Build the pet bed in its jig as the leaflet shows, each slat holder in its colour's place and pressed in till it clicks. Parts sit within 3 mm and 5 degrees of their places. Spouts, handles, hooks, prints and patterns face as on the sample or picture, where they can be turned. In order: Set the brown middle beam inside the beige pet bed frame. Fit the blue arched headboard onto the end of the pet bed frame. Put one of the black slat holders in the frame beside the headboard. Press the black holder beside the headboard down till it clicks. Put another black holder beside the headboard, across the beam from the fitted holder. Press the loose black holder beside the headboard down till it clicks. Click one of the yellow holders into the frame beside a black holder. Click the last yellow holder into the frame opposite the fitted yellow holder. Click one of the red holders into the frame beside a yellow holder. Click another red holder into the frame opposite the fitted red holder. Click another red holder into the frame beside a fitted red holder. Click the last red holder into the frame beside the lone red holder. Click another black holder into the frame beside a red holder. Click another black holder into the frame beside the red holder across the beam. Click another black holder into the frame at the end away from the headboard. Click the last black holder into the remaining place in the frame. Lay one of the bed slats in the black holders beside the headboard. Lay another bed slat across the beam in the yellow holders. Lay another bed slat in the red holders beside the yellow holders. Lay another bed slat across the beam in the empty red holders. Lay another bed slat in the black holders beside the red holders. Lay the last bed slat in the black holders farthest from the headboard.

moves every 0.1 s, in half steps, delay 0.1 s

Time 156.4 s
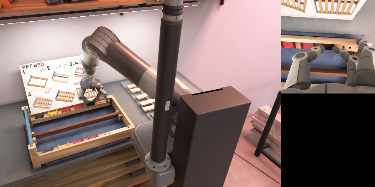C533 R435707552492599510589502545024t500477675i530595676m500524677r470595676e470586467

R502492502t500499500i500510495m500496499r500517491
R502476502t500495501i500522487m500503501r500521487
R504462500t500494501i500520487m500504501r500516489
R516464499t500495501i500517488r500515489
R534474503498500498500i500509492
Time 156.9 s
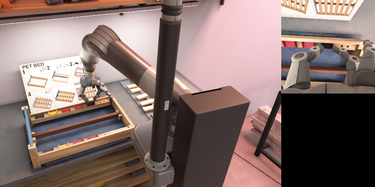C533 R436703552493599510589502545028t500473675i530615665m500525677r470615664e471583466

R561486507496500498500t500499500
R585494509496500498500
R599498510496500498500
R603502510496500496500
R605504509494500497500e530480524
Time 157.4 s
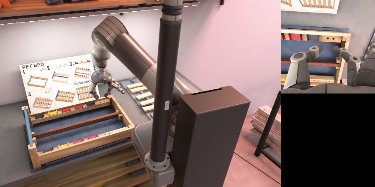C533 R457699554494600507589502545032t500471676i530624657m500526678r470624657e481574470

R607504511494500497500
R609502511496500496500
R607502511496500496500
R605504511494502497500
R605504511
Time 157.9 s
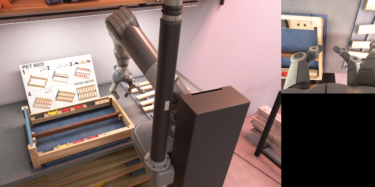C533 R487700557497600503589501545032t500471676i530624657m500527678r470624657e490569479

R605504511496500496500
R607502509496500496500
R605502511496500496500
R605504511494500497500e529504538
R605504509494500497500e527508540
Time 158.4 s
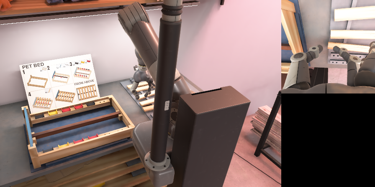C533 R513701560499600499589501545032t500471676i530624657m500527678r470624657e499567487

R605504511496500496500
R605502511496500496500
R605502509496500496500
R605504511496500496500
R605504511496500496500
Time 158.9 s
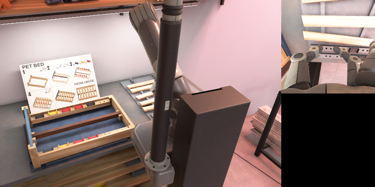C533 R543702563502600494589501545032t500471676i530624657m500527678r470624657e509569498

R605504509496500496500
R603504510496500498500
R591510509496500498500
R571516508
R543522505500500496500
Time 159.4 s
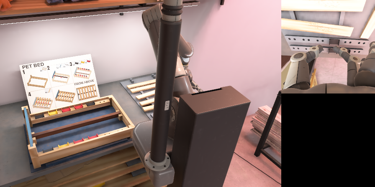C533 R573704566503599489589502545032t500471676i530624657m500527678r470625657e524575512

R520524502e499522518
R506516502
R502504500500500500500
hold
hold
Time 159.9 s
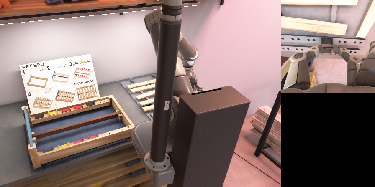C533 R577708566504599489589501545032t500471676i530624657m500527678r470625657e524578515

R498524500
R498546500
R498542500
R498526500
hold
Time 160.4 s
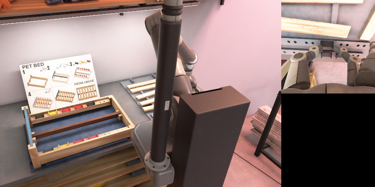C533 R577716567504599488589501545032t500471676i530624657m500527678r470625657e524583518

hold
Rt500503500m500497500
Rt500504500m500496500
Rm500496500
Rt500504500m500501500
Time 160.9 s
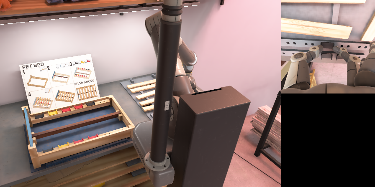C533 R577716566504599489589501545030t500473676i530624657m500526678r470625657e525583518

R502504500t500504500
Rt500505500
hold
Rt500505500
Rt500502499m500497499
Rt500504499i500497503m500492498r500497503
Ri500495504r500493506
R502500500t500505498i500493506m500493498r500493506
R502496500t500505498i500492506m500494498r500493505
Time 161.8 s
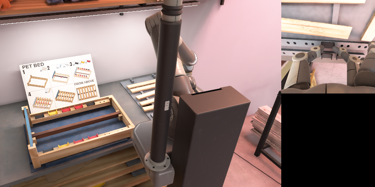C533 R577716566504599489589501545024t500476675i530621660m500523677r470620661e525583518

R502484500t500505499i500492506m500493498r500492506
R500472498i500492505r500492506
R492466495i500492505r500492505
R481464488i500492505r500492505
R460470473t500505498i500493504r500494504
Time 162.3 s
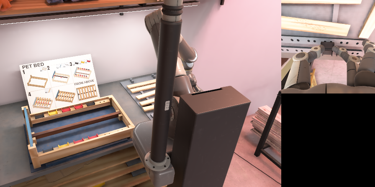C533 R575709565504599489589501545023t500477676i530608669m500523677r470607670e523577514

R438482457i500493504r500493504
R423486446i500493504r500495503
R419486442
R419488440i500494503r500498501e455470439
R417488441
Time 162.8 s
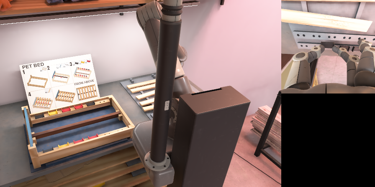C533 R557704552505599490589500545023t500477675i530599674m500523677r470601674e515569502

R415488441
R417488441
R419488442
R417488443
R417488441
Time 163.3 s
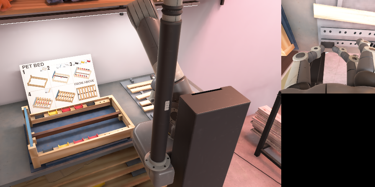C533 R532701534505599489589500545023t500477675i530596675m500523677r470599675e505559479

R417486441
R417488443
R417488441
R417490441
R417490441e495490442
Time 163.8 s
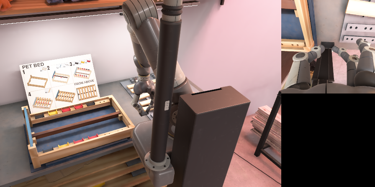C533 R509697517505599489589500545023t500477675i530596675m500523677r470599675e503554460

R417490443e493494444
R415492441498500502500e498494448
R417494441e498496454
R417494441e496498456
R417494441e495502458
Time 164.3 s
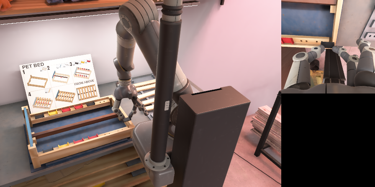C533 R488695502505599489589501545023t500477675i530596675m500523677r470599675e502553448

R419496442e491504461
R430502450e487508469
R445508460e484510477
R466516477e479512488
R483522489
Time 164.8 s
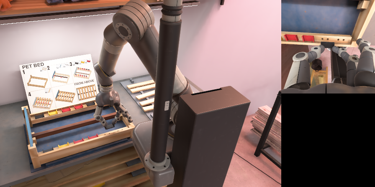C533 R468697488505599489589501545023t500477675i530596675m500523677r470599675e497556437

R494516498
hold
hold
hold
R498510502t500506498m500491497
